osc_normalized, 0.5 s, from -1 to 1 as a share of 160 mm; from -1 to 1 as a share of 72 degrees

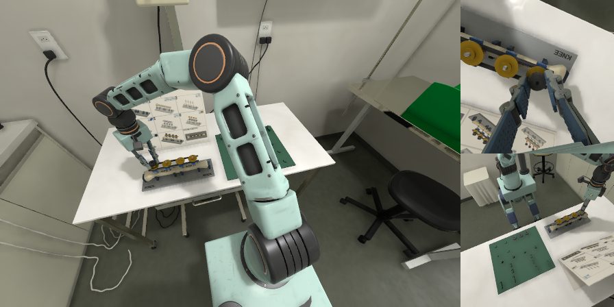R 464 341 898, 0 0 -100, -59 81 0, 27. Base. Camera -5 115 1420, 62 -16 -76, -26 -97 0

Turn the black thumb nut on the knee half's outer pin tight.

[0.000, 0.000, 0.000, 0.002, -0.006, -0.684, 0.63, 0.000, 0.000, 0.000]
